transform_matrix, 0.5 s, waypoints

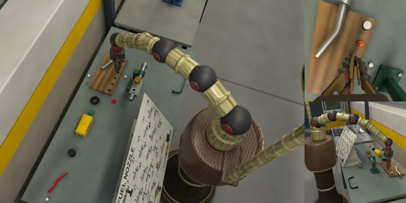R 688 -429 69, 0 0 -100, -97 -26 0, 4. Base. Camera 374 526 1556, 2 -46 -89, -97 -23 9
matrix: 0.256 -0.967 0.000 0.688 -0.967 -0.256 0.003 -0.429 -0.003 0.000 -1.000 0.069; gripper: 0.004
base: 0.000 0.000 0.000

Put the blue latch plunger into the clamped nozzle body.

matrix: 0.684 -0.729 -0.002 0.614 -0.729 -0.684 0.001 -0.320 -0.002 0.000 -1.000 0.203; gripper: 0.000
